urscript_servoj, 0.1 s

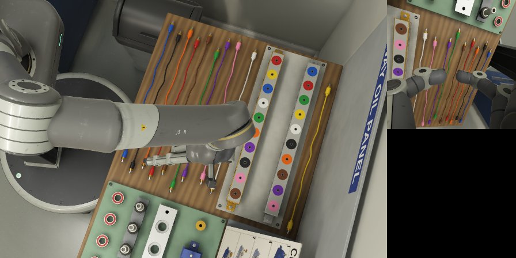R joints 51 44 49 102 160 -79 39, 533 -155 190, -21 -9 -97, -98 0 21, 14, tips 0 -20 158, 30 122 159, 0 17 160, -30 122 159. Torso joints 871. Base. Camera 540 -367 1408, -2 23 -97, 100 9 0
servoj([0.8814, 0.7671, 0.8596, 1.7854, 2.7948, -1.3762, 0.6871])
rq_move(232)
set_thumb([0.000, -0.020, 0.158])
set_index([0.030, 0.122, 0.159])
set_middle([0.000, 0.017, 0.160])
set_ring([-0.030, 0.122, 0.159])
set_torso([0.871])
set_base([0.000, 0.000, 0.0000])

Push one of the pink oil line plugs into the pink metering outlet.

servoj([0.8589, 0.8298, 0.8286, 1.7571, 2.7629, -1.3477, 0.7605])
rq_move(231)
set_index([0.030, 0.125, 0.157])
set_middle([0.000, 0.018, 0.160])
set_ring([-0.030, 0.125, 0.157])
set_base([0.000, 0.000, -0.0001])
